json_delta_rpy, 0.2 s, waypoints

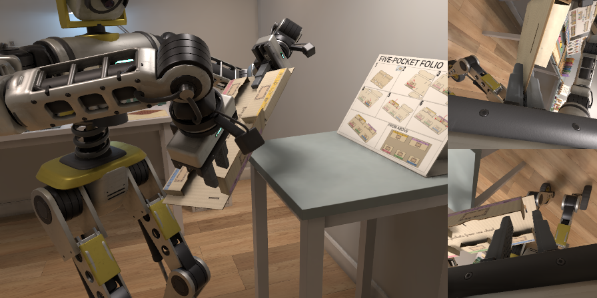R 485 -139 972, -23 50 -83, 4 -85 -52, 28. L 373 182 1050, 5 -85 -53, -22 -53 82, 1. Camera 817 -555 1191, -57 75 -33, 81 59 -6

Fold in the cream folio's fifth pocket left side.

{"right": {"position": {"x": 3.2, "y": 24.0, "z": 26.0}, "rotation": {"roll": -5.3, "pitch": 8.6, "yaw": -15.4}, "grip": 0.28}, "left": {"position": {"x": -0.2, "y": 0.1, "z": 0.3}, "rotation": {"roll": -0.1, "pitch": 0.0, "yaw": 0.0}, "grip": 0.00}}
